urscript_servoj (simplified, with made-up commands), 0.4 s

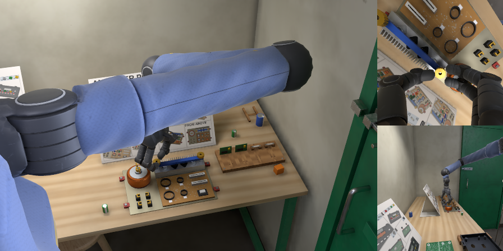R joints 72 77 -99 118 -68 -16 0, 515 -511 61, 0 0 -100, -62 78 0, 20, tips 0 -22 159, 15 21 160, -15 21 160. Torso joints 833. Base. Camera -591 -313 1180, 73 -21 -65, -27 -96 -1
servoj([1.2552, 1.3464, -1.7253, 2.0569, -1.1855, -0.2751, -0.0066])
rq_move(221)
set_thumb([0.000, -0.022, 0.159])
set_index([0.015, 0.021, 0.160])
set_middle([-0.015, 0.021, 0.160])
set_torso([0.833])
set_base([0.000, 0.000, 0.0000])

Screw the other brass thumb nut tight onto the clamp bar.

servoj([1.2781, 1.3461, -1.7535, 2.0544, -1.1755, -0.2666, -0.8000])
rq_move(220)
set_base([0.000, 0.000, -0.0001])
